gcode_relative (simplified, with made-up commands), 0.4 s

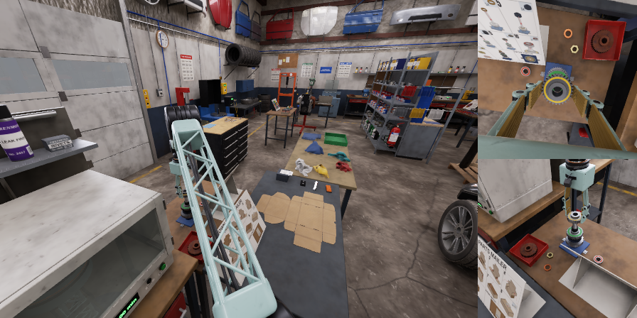R 767 -677 248, -1 0 -100, 0 100 0, 81. Camera 17 125 989, 36 -83 -43, -92 -40 0

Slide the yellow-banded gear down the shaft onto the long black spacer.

G91 G1 X-0.1 Y-0.2 Z-9.6 A0.0 B0.0 C0.0 S67.5
